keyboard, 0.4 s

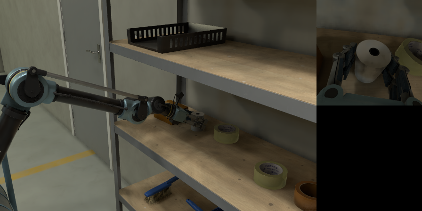R 181 627 1427, 81 45 37, 41 1 -91, 65. Camera 667, 0 36 93, 100 1 0

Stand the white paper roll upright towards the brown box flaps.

> r1 x17
